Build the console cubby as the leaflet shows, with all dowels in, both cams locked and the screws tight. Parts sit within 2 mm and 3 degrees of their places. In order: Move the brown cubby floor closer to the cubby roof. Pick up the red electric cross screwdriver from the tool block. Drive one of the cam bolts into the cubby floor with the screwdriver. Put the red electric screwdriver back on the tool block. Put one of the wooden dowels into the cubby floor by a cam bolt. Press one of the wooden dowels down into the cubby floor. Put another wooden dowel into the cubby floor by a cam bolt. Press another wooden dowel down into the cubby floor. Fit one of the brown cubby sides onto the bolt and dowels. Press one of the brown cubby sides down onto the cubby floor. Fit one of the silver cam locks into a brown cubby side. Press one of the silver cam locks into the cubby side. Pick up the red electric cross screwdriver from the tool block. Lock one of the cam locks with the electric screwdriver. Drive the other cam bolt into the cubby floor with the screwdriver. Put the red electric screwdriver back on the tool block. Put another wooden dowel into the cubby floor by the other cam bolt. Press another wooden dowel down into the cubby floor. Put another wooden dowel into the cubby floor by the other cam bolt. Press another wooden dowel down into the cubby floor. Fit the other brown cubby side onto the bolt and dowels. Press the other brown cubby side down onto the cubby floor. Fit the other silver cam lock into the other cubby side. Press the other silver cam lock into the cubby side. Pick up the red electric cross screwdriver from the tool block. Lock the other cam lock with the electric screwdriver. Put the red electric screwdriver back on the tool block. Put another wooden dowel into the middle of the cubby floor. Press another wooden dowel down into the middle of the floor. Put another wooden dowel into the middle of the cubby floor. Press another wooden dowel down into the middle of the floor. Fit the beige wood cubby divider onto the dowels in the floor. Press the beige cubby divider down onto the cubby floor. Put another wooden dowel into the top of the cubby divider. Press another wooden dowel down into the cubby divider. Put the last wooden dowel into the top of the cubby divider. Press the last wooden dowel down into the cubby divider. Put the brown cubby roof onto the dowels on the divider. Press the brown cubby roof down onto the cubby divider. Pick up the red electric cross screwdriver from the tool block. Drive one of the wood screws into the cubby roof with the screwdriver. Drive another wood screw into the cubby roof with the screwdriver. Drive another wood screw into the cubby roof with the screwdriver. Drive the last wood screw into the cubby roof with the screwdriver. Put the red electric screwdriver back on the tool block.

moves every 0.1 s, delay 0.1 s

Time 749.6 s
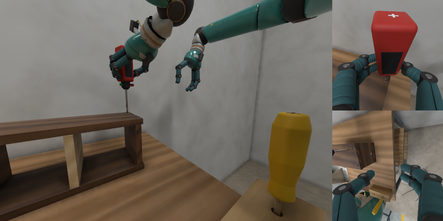C508 R519487370463591479576542549054t500464645i512535647m488535647e584443324 L466484346436546561568498573035t500527645i512475645m488475645e452431262

hold
L500518501
hold
L501519501
hold
hold
L501520501
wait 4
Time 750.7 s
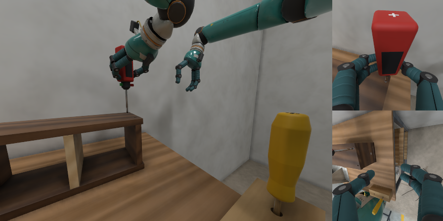C508 R519487370463591479576542549054t500464645i512535647m488535647e584443324 L466484346435546561568498574035t500527645i512475645m488476645e453432262

hold
hold
L500520501
L500521501
hold
L501522501
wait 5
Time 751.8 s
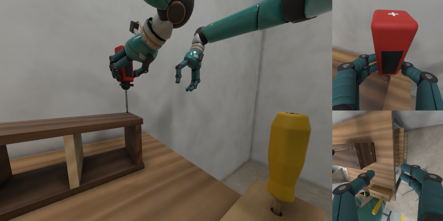C508 R519487370463591479576542549054t500464645i512535647m488535647e584443324 L466484346435545561568497573035t500527645i512475645m488475645e452432262

hold
hold
hold
hold
hold
L501515501
